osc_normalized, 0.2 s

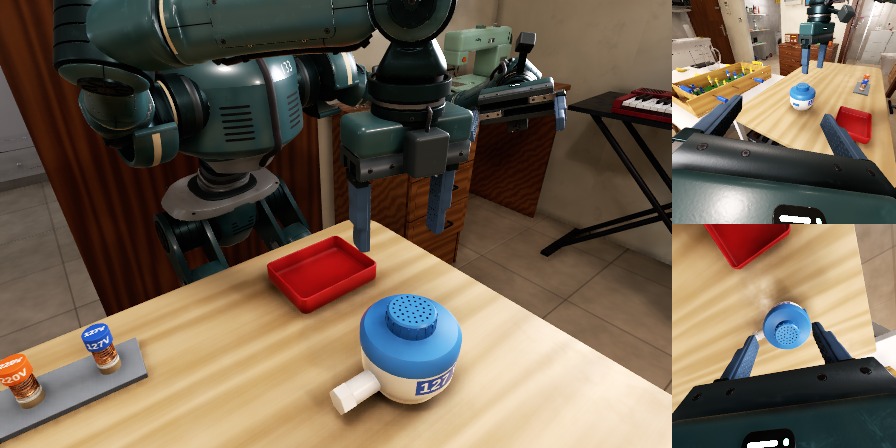R 573 -137 183, -1 1 -100, 37 93 1, 75. L 536 167 212, 43 -89 -15, -89 -39 -25, 110. Base. Camera 793 -423 401, -64 57 -51, 68 73 -3

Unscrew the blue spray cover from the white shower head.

[0.110, -0.046, -0.022, -0.008, 0.009, -0.649, -0.36, 0.092, -0.330, -0.068, -0.068, 0.160, -0.020, -1.00, 0.000, 0.000, 0.000]
